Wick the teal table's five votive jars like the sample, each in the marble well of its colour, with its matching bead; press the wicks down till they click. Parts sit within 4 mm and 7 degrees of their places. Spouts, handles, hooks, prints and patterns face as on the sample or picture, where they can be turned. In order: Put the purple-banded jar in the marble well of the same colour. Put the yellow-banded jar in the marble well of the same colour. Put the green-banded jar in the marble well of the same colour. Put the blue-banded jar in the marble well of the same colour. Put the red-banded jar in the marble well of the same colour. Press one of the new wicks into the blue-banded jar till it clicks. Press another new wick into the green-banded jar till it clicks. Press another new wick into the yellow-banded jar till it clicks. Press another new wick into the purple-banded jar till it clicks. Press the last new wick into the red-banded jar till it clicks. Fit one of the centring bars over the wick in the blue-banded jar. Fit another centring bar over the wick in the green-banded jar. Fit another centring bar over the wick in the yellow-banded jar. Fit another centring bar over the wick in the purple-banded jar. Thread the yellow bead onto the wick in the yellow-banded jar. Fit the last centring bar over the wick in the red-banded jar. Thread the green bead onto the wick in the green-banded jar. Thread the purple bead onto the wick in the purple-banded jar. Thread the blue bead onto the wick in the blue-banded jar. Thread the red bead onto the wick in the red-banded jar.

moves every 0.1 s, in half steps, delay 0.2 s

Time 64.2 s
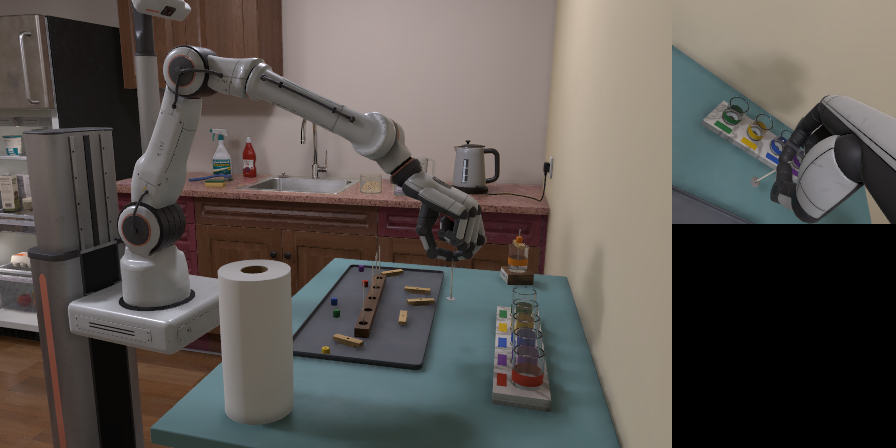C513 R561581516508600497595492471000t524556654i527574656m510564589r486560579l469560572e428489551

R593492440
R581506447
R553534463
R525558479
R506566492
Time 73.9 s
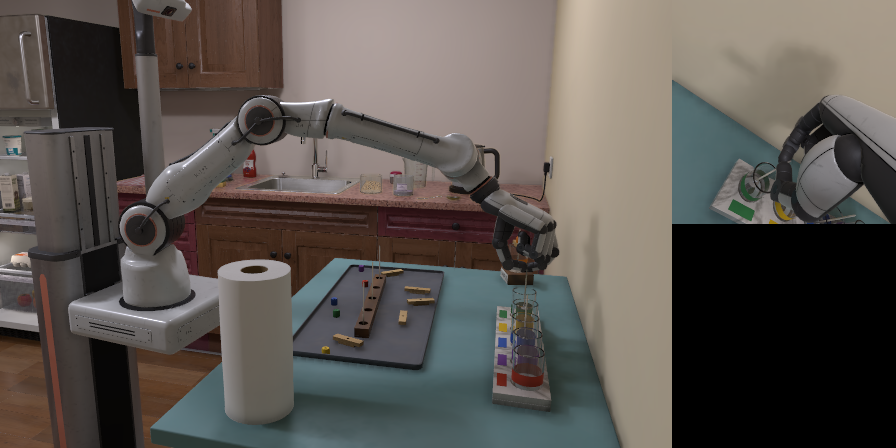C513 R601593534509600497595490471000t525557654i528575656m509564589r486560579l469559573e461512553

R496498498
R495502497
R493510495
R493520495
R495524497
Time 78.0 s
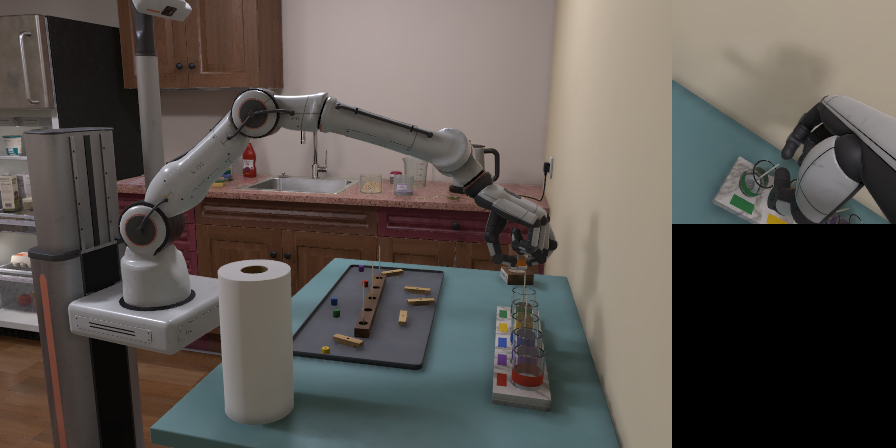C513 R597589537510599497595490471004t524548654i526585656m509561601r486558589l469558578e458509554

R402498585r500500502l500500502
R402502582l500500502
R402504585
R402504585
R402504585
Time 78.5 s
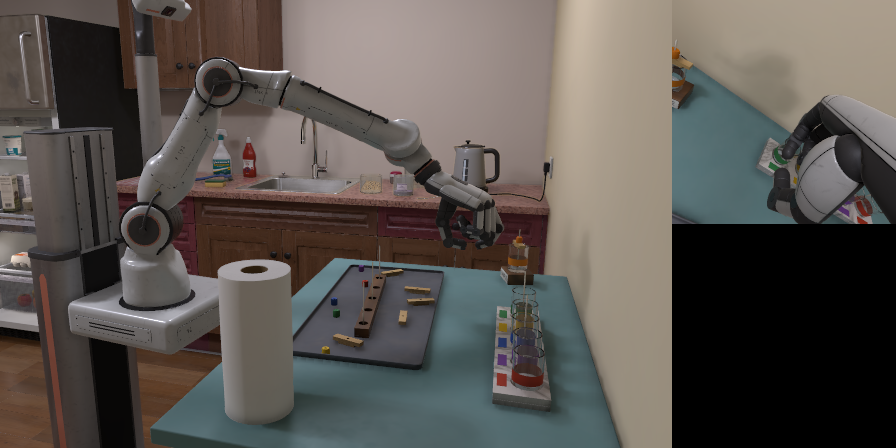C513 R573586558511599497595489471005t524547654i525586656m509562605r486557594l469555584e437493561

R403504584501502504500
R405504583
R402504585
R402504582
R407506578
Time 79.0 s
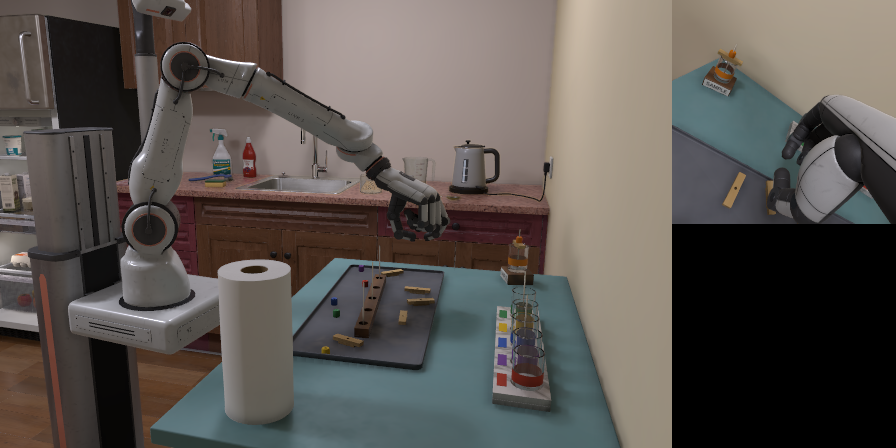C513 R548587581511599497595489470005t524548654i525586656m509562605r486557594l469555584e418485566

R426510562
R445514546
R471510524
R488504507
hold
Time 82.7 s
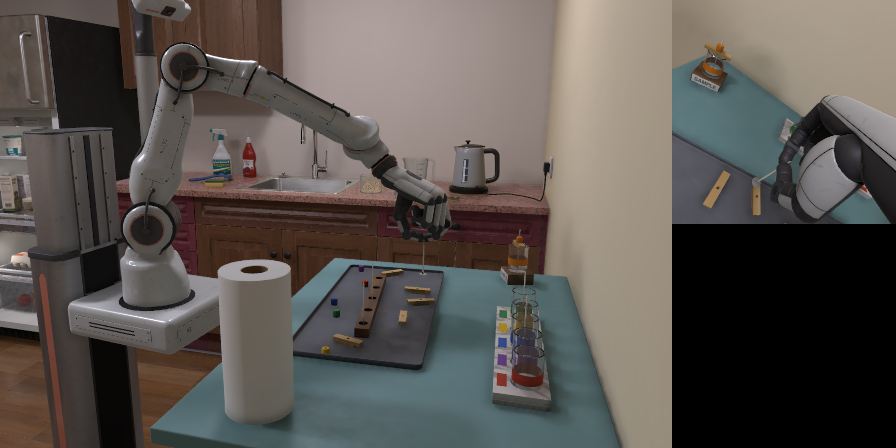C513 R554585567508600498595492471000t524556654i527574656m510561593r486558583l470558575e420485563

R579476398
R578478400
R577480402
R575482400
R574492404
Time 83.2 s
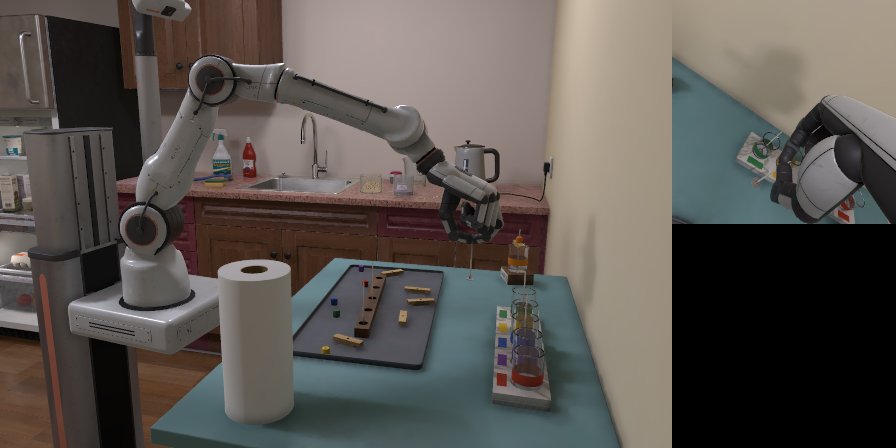C513 R578578538508600498595492470000t524556654i527574656m510564590r485560580l469559572e441495555

R567508415
R545536441
R523558468
R507568489
R502564499
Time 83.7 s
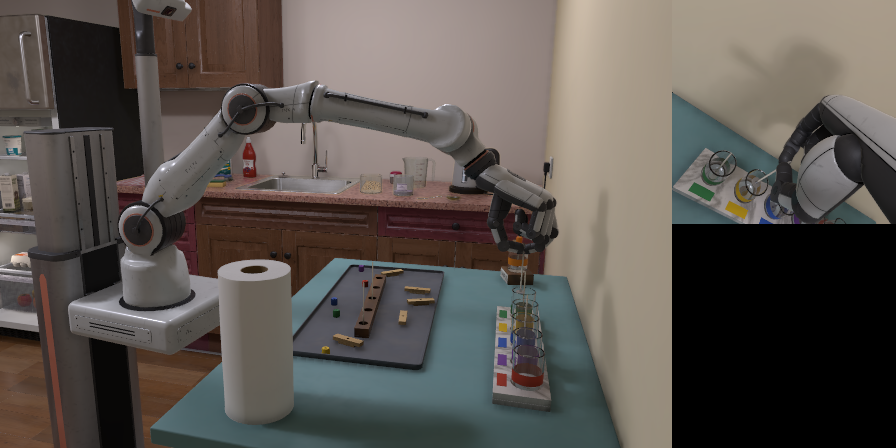C513 R594580517507600497595492470000t524556654i527574656m510564590r485560580l469559572e455507547

R498540501
R497514503
hold
hold
R496510501
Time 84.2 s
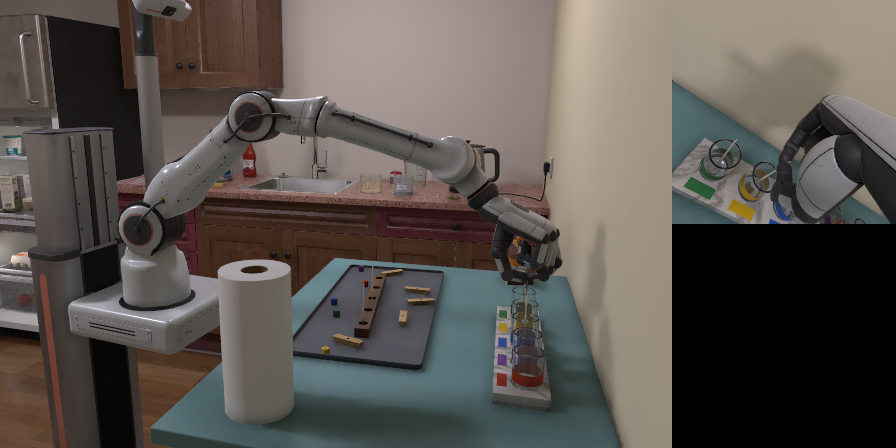C513 R596593516509600497595491470000t524556654i527574656m510564590r485560580l469559572e458510546

R496520501
R496524501
R497522500499500498500
R497518500
R497514500
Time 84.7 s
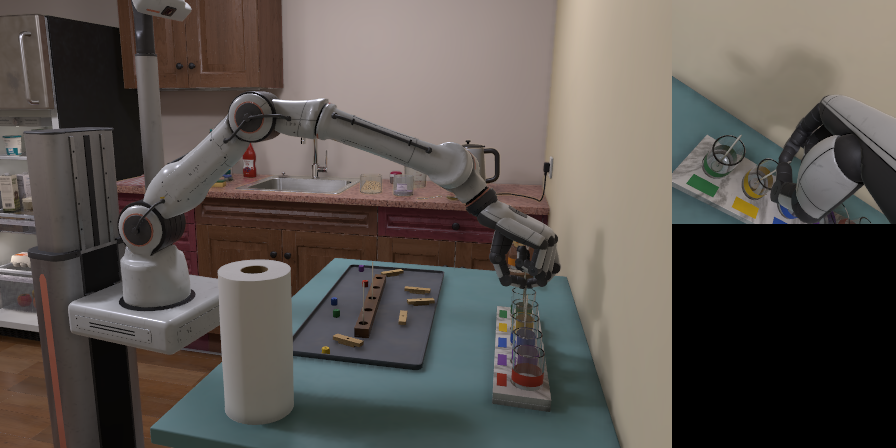C513 R595596516509600497595491470000t524556654i527574656m510564590r485560580l469559572e458510546

hold
hold
hold
R494500500
R494492500
R497490500
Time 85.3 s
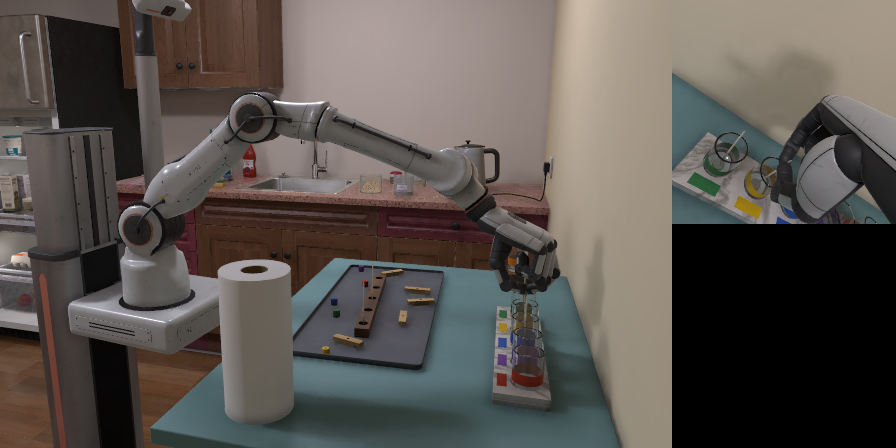C513 R595599516510599496595490470000t524556653i527574656m510564590r485560580l469559572e459511546

hold
hold
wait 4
R496496498
hold
hold
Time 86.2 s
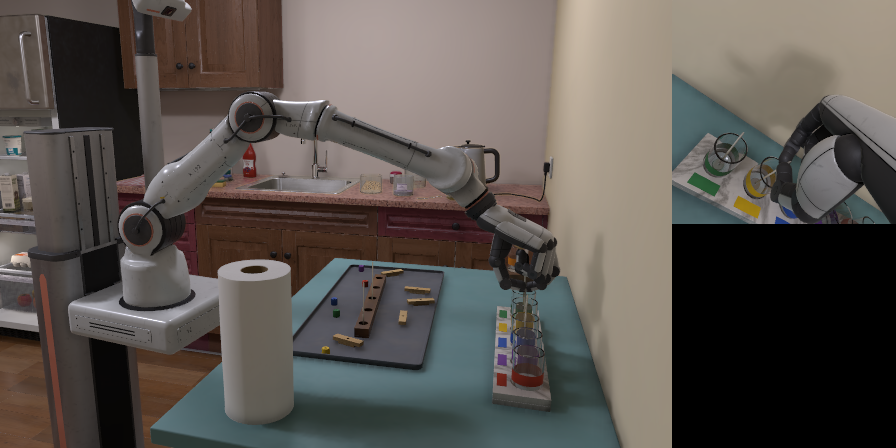C513 R595598516509599496595490470000t524556654i527574656m510564590r485560580l469559572e458510546

hold
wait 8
R497500500
R497504500t502508496i501493496m500500499r500501499
Rt501503499i501497499m500500499
R497498500t500499500i500501500m500500501r500499500
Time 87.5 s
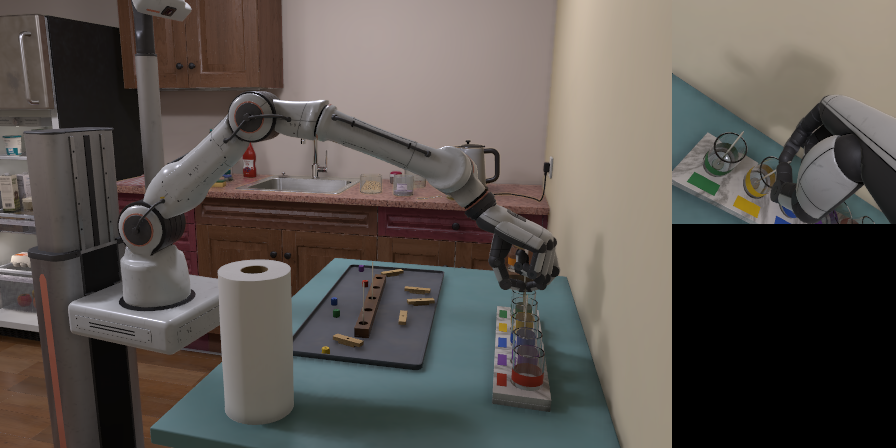C513 R595598516509599496595490470000t524556654i527574656m510564590r485560580l469559572e458510546

R497494500i500501500m500500501r500499500
Rt500498500i500502500
Rt500498500
R497490500t500494500i499507499m500499502r500500502l500499502
R497472500t500493500i498509499m500499508r500499505l501496504
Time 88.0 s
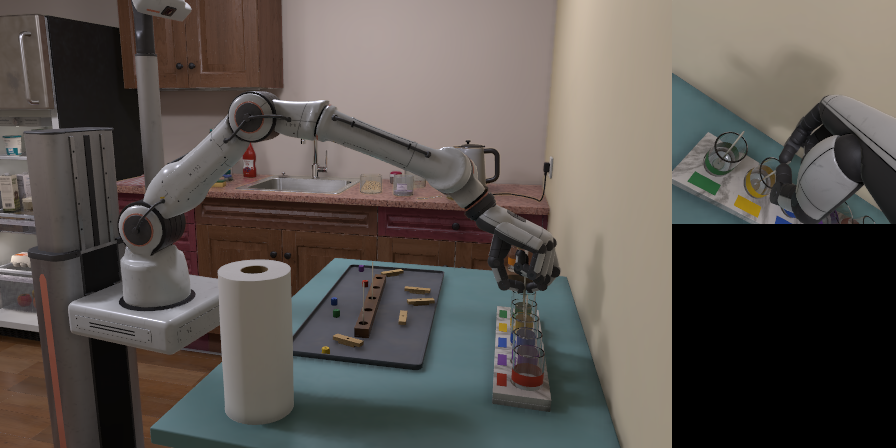C513 R595598516509599496595490470000t524554654i527577657m510564590r486560580l469559572e458510546

R493452504t500496500m499499508l500499506
R467446517i499503501m499500509r500498509l501499504
R437454534i500501501m499501505l501499507
R410468552m500500503r500499507
R394486560m500500503r500500503l501499505
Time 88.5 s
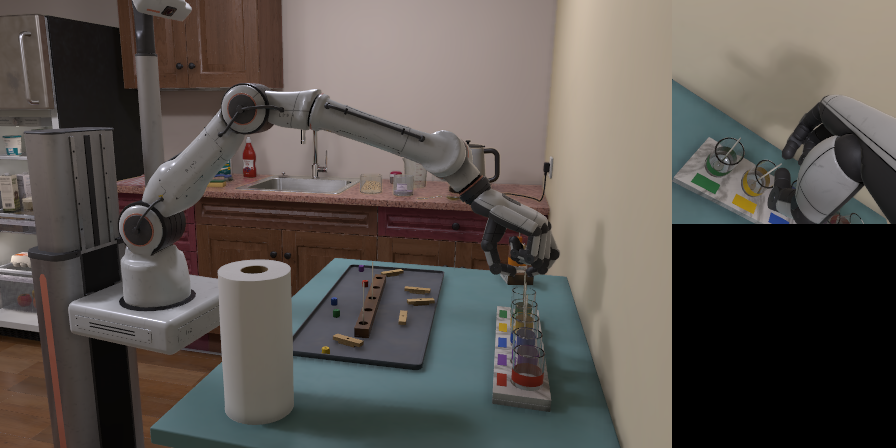C513 R589588520510599496595489470006t524547654i525586657m509562601r486557590l469556580e450502549

R387498564r500500502
R387502564m500500503
R383506566
R386504567
R388504565501498504500m500500501
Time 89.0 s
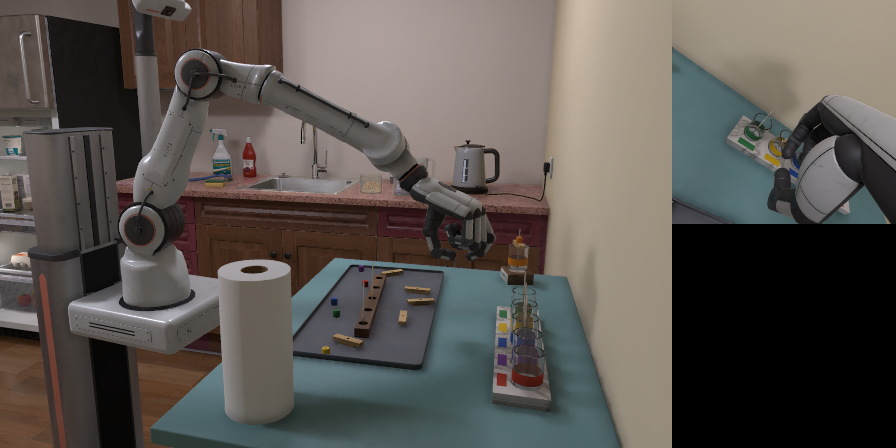C513 R559586538511599496595488470005t524548654i525587657m509562605r486557594l470555584e424487557

R385504565
R387506564
R392506562
R409510553
R434514540
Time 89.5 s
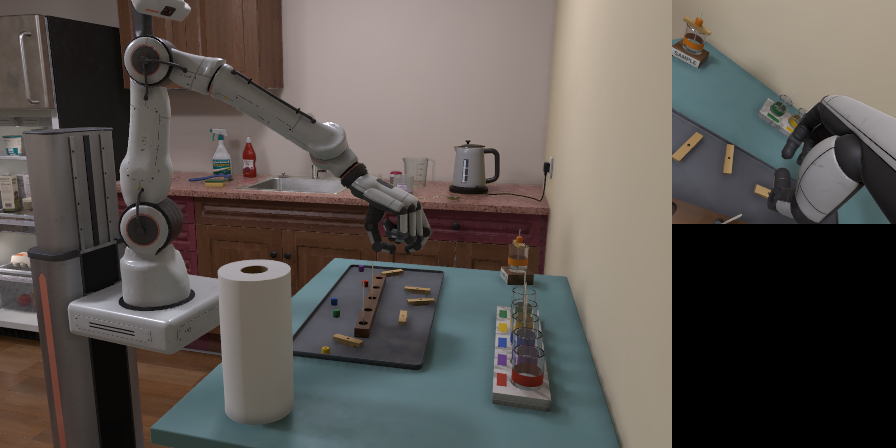C513 R533587553511599496595488471005t524548654i525587657m509562605r486557594l470555584e402482561

R465512521
R490506506
hold
hold
hold
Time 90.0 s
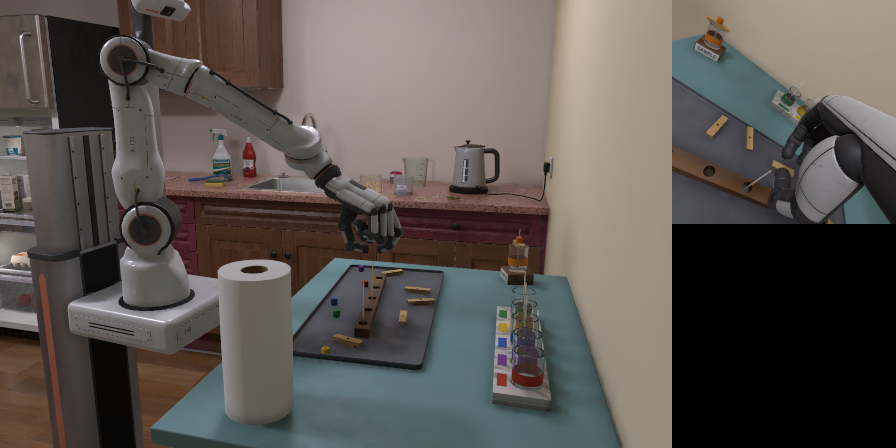C513 R521589560510599496595489471005t524548654i525587657m509562605r486557594l470555584e389482560

hold
hold
R499500498
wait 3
R500522503
R500542506
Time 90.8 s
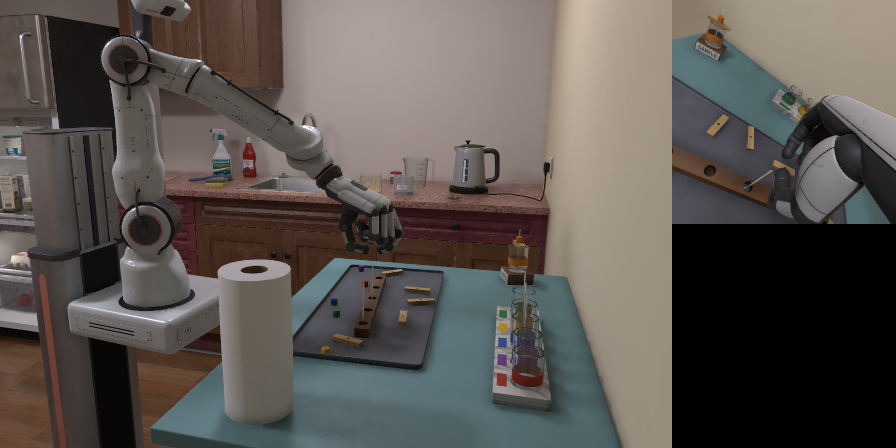C513 R521589560509600497595490471005t524548654i525587657m509562605r486557594l470555584e390482560

R498552504
R500542500t500502501i500497500
R499524498t500504501i500495500
R497506500i500495500
Rt501504500i501494500
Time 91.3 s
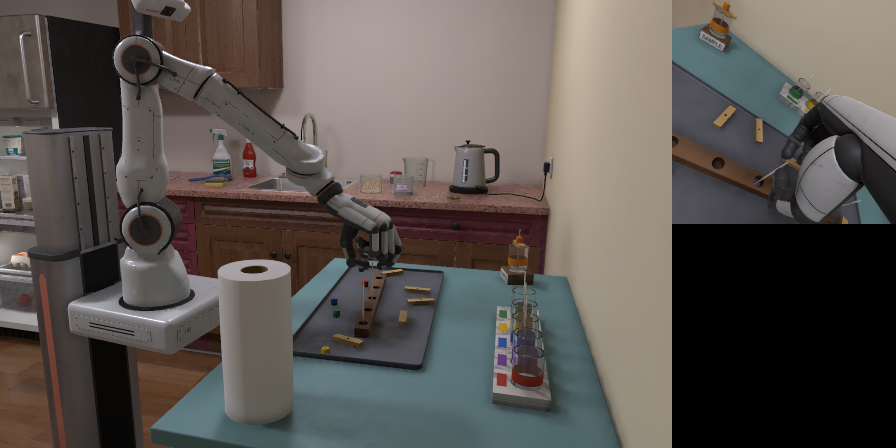C513 R521600561509600497595491471003t524549655i525585657m509562605r486557594l470555584e396482561

Rt501503500i501494500
Rt500504500i501494500
Rt500504500i501495500
Rt500504499
Rt500501498i500497498
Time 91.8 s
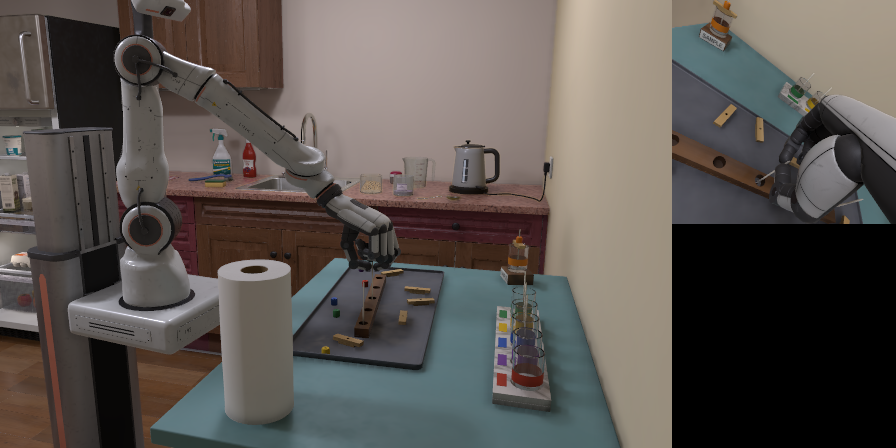C513 R521600562509600497595490471000t524554655i527577658m509562605r486557594l470555584e396482561

Rt501505496i501493495m500500496r500500497l500501497
Rt502510495i502489493m500499495r500500496l501500496
Rt502511495m500500495r500500496l501501496
R499496498i501490495m500500495r500500496l501501496
R500476497m500500496r500500496
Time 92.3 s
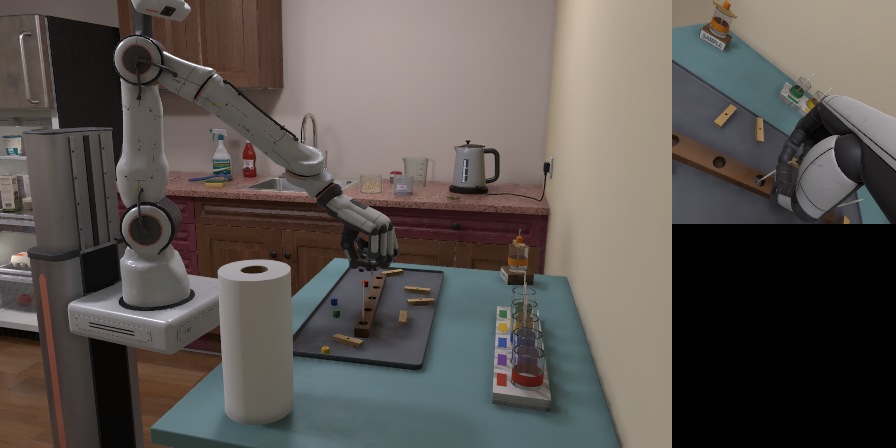C513 R521600562509600497595490471000t525556654i527574656m509561601r486557590l470556581e396482561

R505456493t502511495m500500496r500501496l500501497
R519452473i502490494m500500496r500501496l500501497
R537460448m500500496r500501496l500501497
R558468423m500500496r500501496l500501497
R569474408
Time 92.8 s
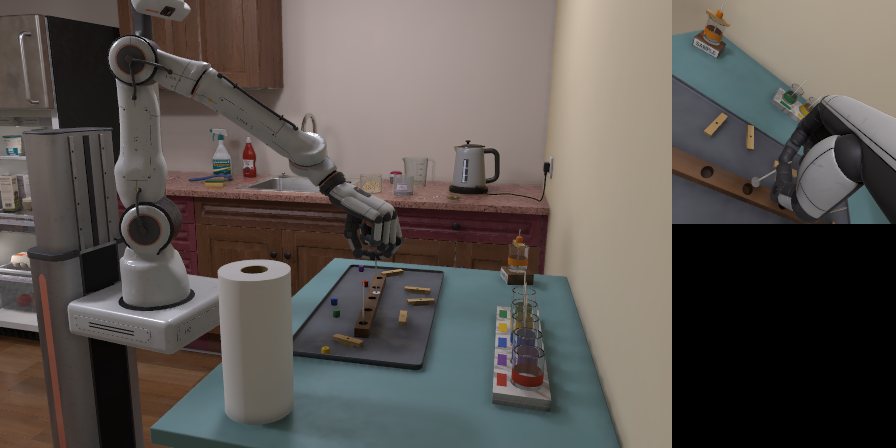C513 R524592558509600497595490471000t524556654i527574656m509562594r486558584l470558576e394482561

R574476399m500501497r499502498l500501498
R573476400
R574476396m500502498r499502498l500501499
R574478399
R573478400
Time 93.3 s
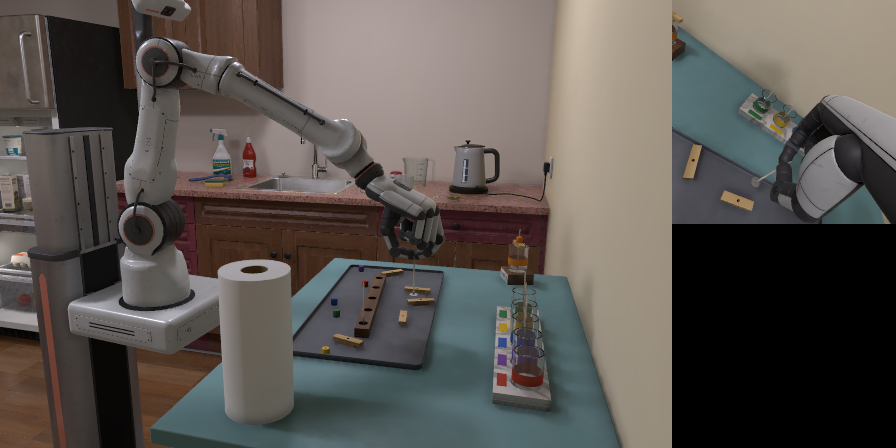C513 R544585533508600497595491471000t524556654i527574656m509563590r486560580l469559573e409483558

R573478400
R573476400
R571478401
R573478400
R572484403
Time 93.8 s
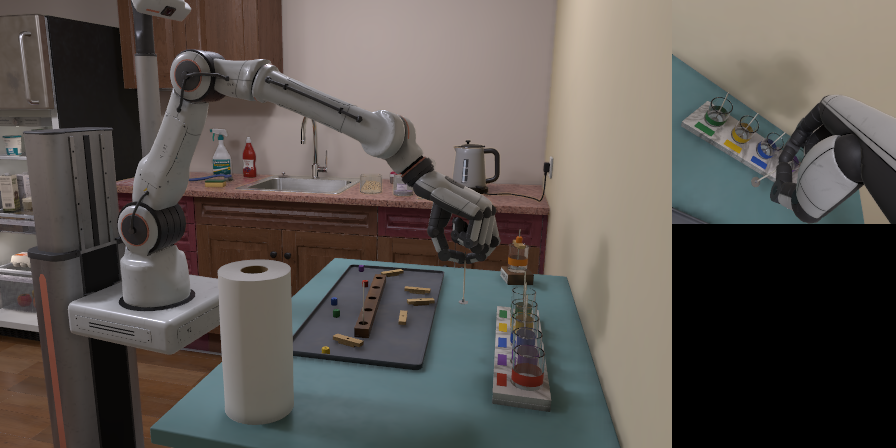C513 R566579503508600497595491471000t524556654i527574656m509564589r485561579l469560572e434492545

R569494408
R563510416
R542536441
R519558473
R506566492
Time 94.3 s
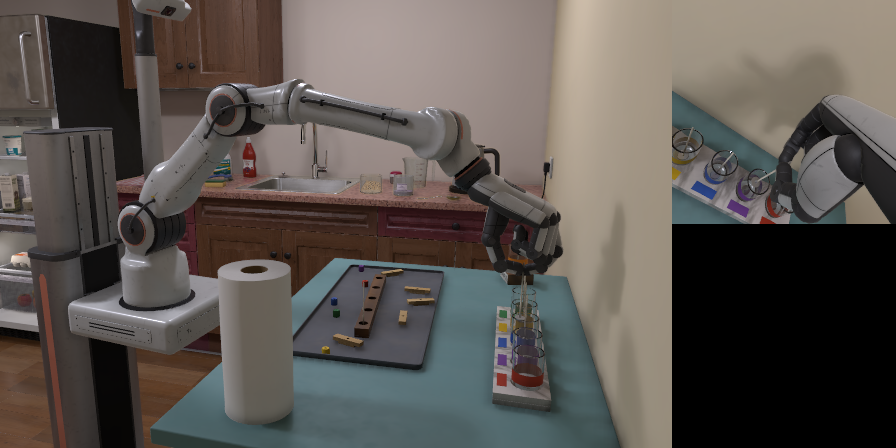C513 R583579481508600497595492471000t524556654i527574656m509564589r485561579l469560572e450507534

R499562498
R496538501
R497512503
hold
R498498501
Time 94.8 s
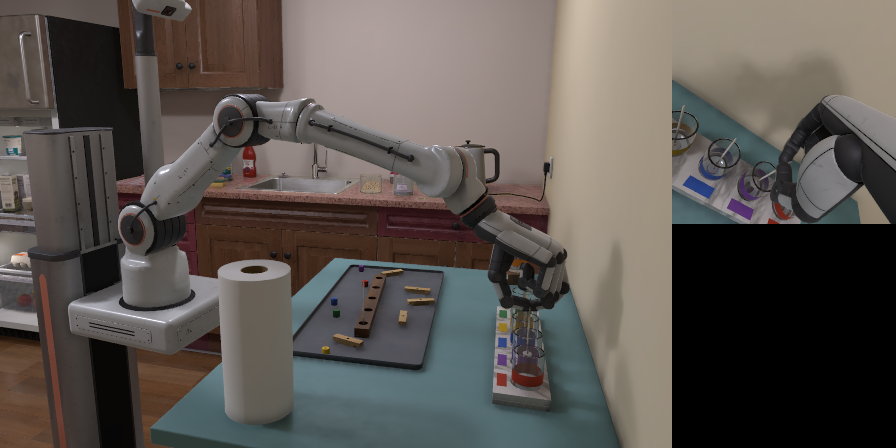C513 R584593479509600496595490471000t524556654i527574656m509564589r485561579l469560572e454512531

hold
R497508500
R496518501
R494524502
R496522501
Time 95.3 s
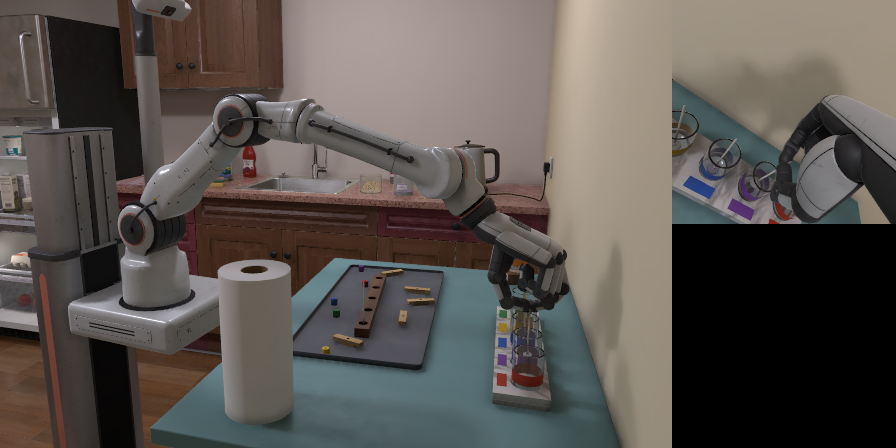C513 R584594479509600496595490471000t524556654i527574656m509564589r485561579l469560572e454512531

R498518501
R498514501
R497508500
R497508500
hold
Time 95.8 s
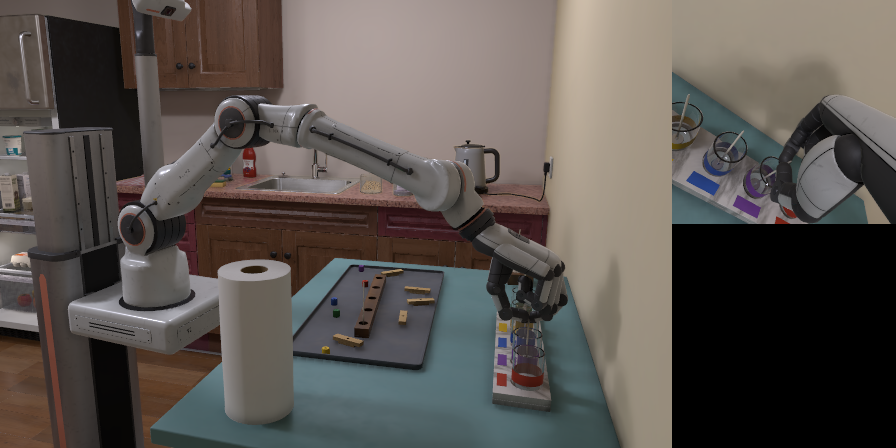C513 R584599479509599496595490471000t524556654i527574656m509564589r485561579l469560572e455512531

hold
R496498501
R496490501
hold
R497492500
hold
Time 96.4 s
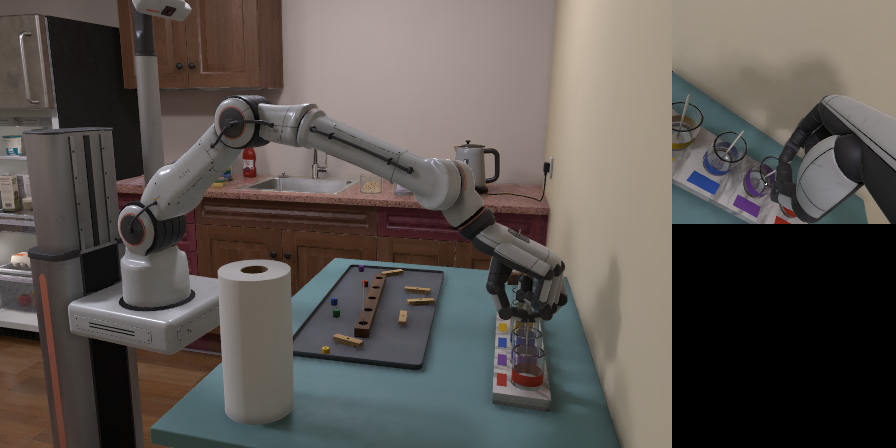C513 R584598479509600496595490471000t524556654i527574656m509564589r485561579l469560572e455512531

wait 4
R498496501
hold
hold
hold
R497500500
R497504500t502508496i501492496
Rt501503499i501497499
R497498500t500499500i500501500
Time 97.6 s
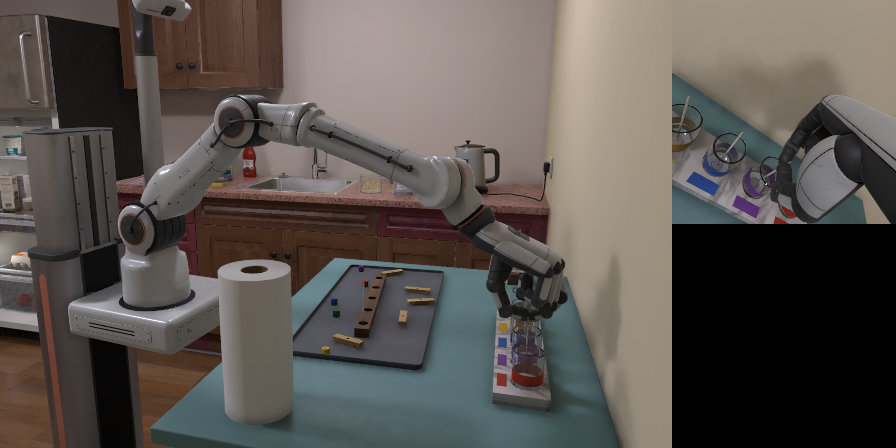C513 R584598479509600496595490471000t524556654i527574656m509564589r485561579l469560572e454512531

Rt500499500
R497496500t500498499i500502499
R497494500t500498499i500502499
R498490501t500494500i499507499m500499503r500499502l500499502
R497474503t500493501i498509500m500499508r501496505
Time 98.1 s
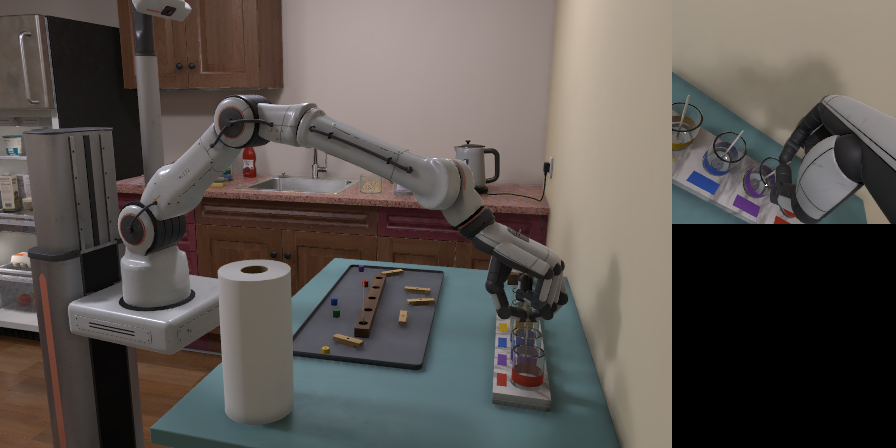C513 R584598479509600496595490471000t524554654i527576657m509564589r485561579l469560572e454512531

R493456504t500496501i499507501m500499508r500498508l501497507
R472446516500498500500m500500506r500499506l502496506
R445452533m499502505r500500503l501498507
R418470548500496500500m499500503r500500503l501499505
R400484561500494500500m500500503r500501504l500501504
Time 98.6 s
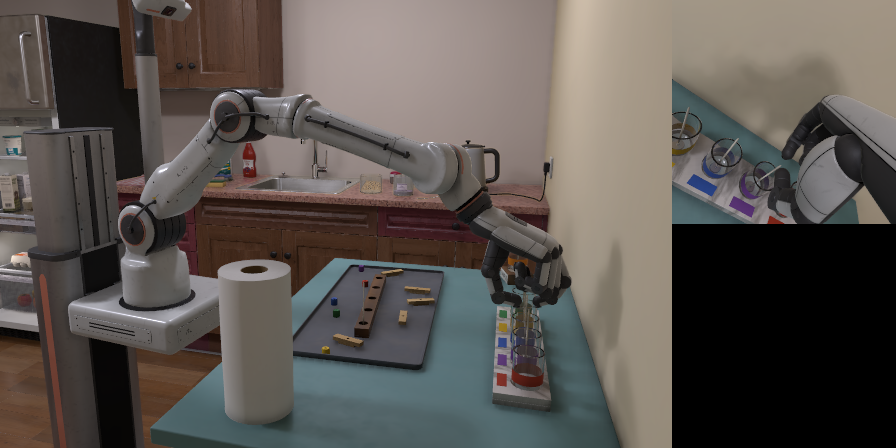C513 R580589482509599496595490471005t524547655i525586657m509563598r486558588l470555579e448505535

R391496566501494502500m500500503r500500503l501500502
R389502567503494503500m500500503r500500503
R389506567503494503500r500499502
R392504567503494503500m500499502l500500501
R392504567501494504500m500499502
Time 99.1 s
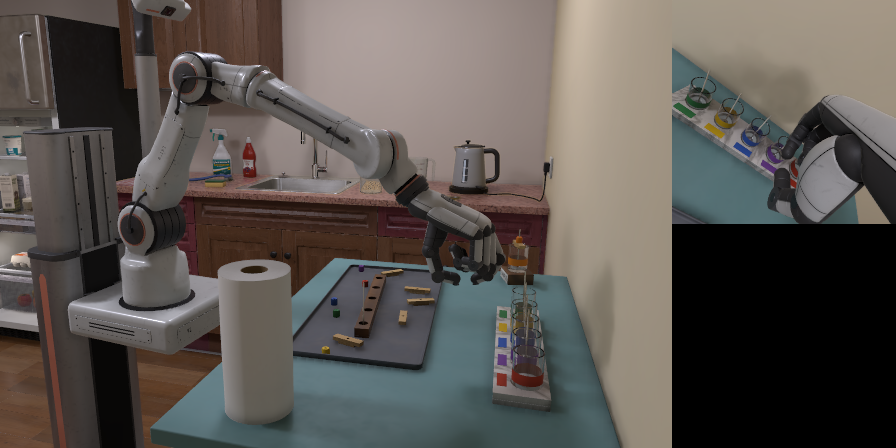C513 R553586498511599496596489475006t524548655i525586657m509563603r486558592l470555584e423488547

R390504568501492504500r500500501
R393504566m500500501
R397504561503494503500
R415510551
R439514536
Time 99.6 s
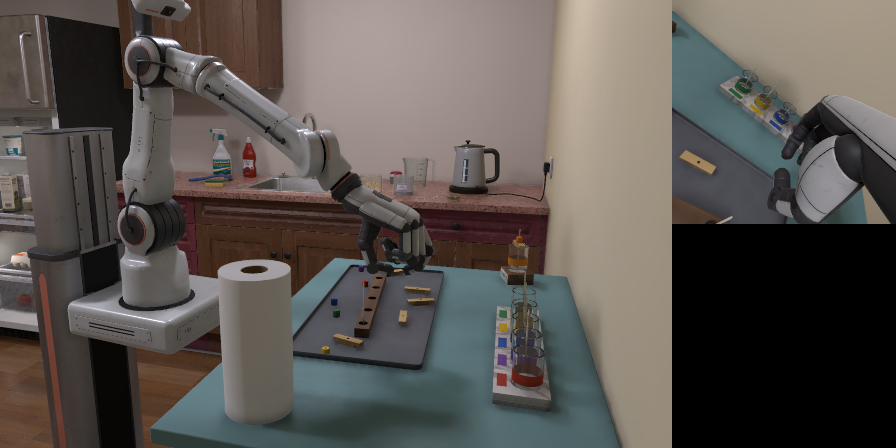C513 R527587514511599496597488480005t524548655i525586657m509562605r486557594l470555585e402482557

R469510519
R490504506
R499500498503498503500
hold
hold
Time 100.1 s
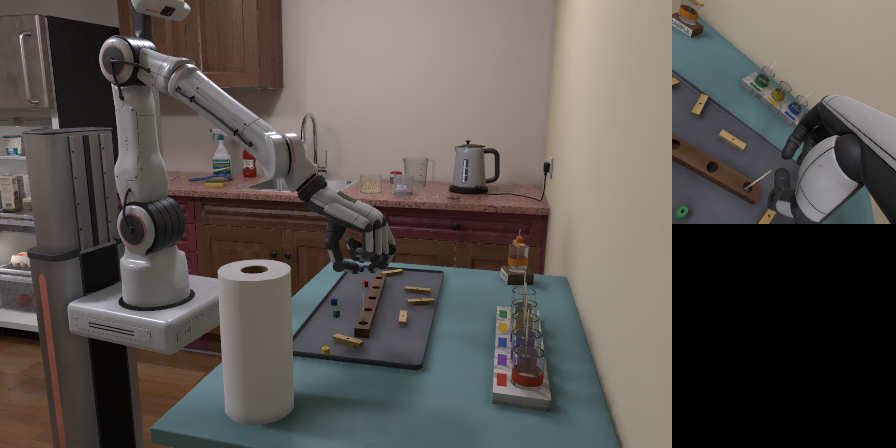C513 R513589522510599497598489481005t524548655i525586657m509562605r486557594l470555585e389482563

hold
R498500501
R500512503
R501532504
R501546504
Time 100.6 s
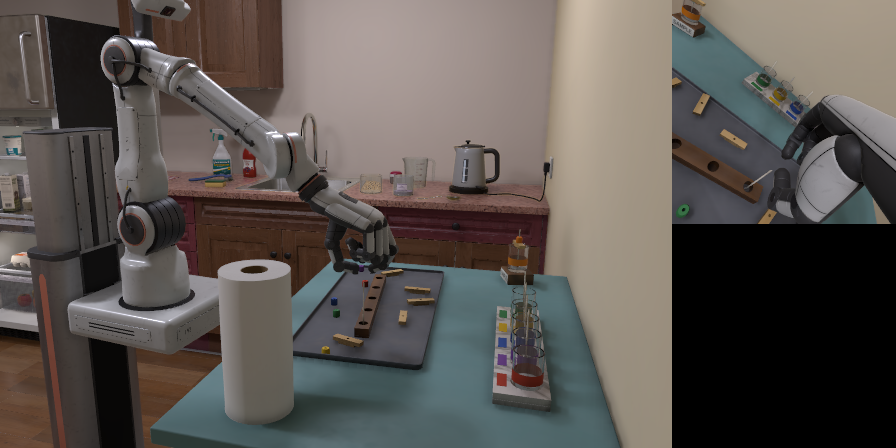C513 R513589522510600498598490482005t524548655i525586657m509562605r486557594l470555585e390482563

R501548502
R500534500t500505500i500495500
R497516500
Rt500504500i500495500
Rt501503500i501494500
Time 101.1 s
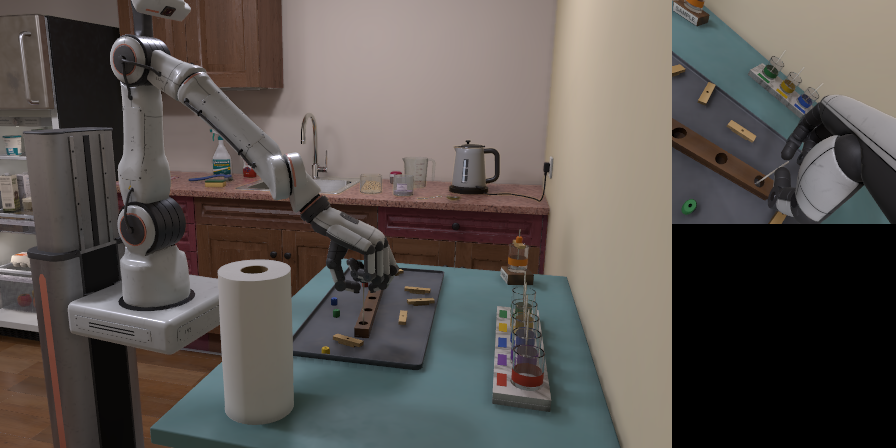C513 R514600523509600498598491482001t524550655i525584657m509562605r486557594l470555585e396482560

R500498500t501503500
R500498500t500503500i501494500
Rt500504500
Rt500500499i500499499
Rt501504497i501496496m500500499r500500498l500500498
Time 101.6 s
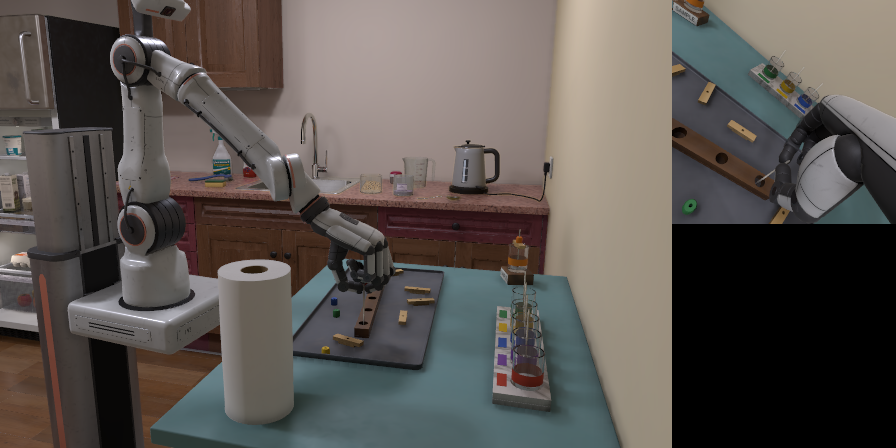C513 R514600523509600498598490482000t524555655i527576658m509562605r486557594l470555585e396482560

Rt501508495i501491494m500500495r500500496l501500496
Rt501511495i502489494r500500496l501501496
Rm500500495r500500496l501501496
R500486500m500500496r500500496l501501496
R500466500t502510495m500500496r500500496
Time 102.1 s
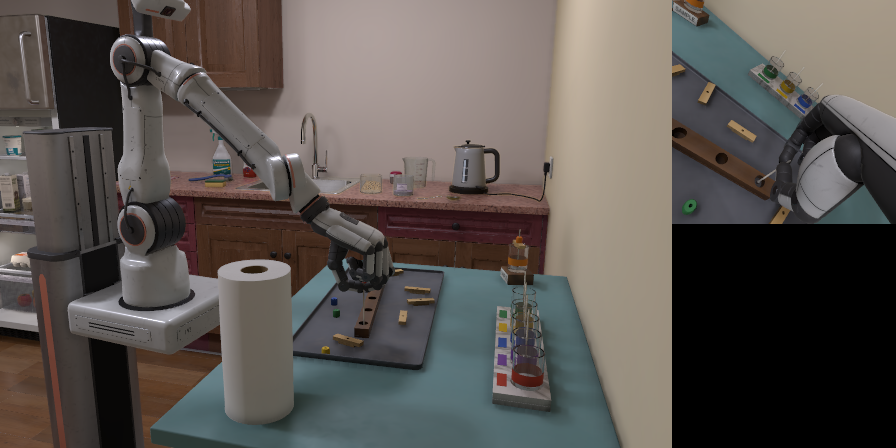C513 R514600523509600498598490482000t524556654i527574656m509562600r486557590l470556581e396482560

R511452485m500500496r500501496l500501497
R533454465498502501500m500500496r500501496l500501497
R556462442500504500500m500500496r499501496l500501497
R576470426500506500500m500500496r499501497l500501497
R587472414500506500500
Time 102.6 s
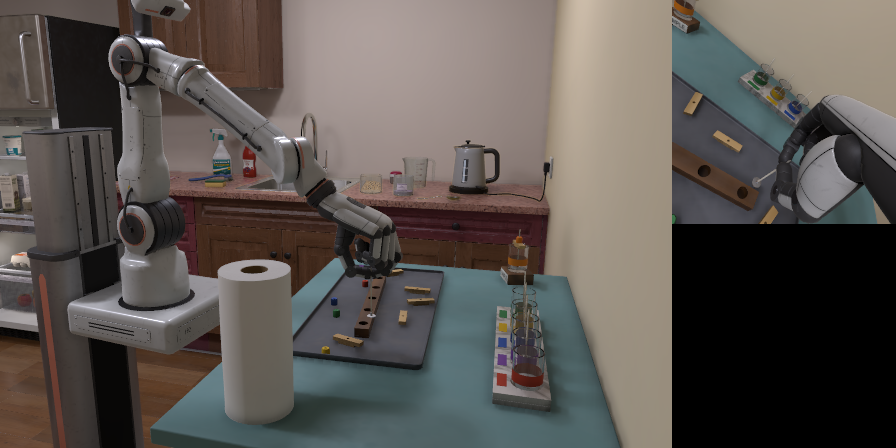C513 R519590518509600497598490481000t524556654i527574656m509562594r486558583l470558575e395482560

R589474413500508500500m500502498r500502498l500501498
R589474413499508498500
R587474414497508497500
R587472414497508497500m500500499r499502499
R586472415499508496500
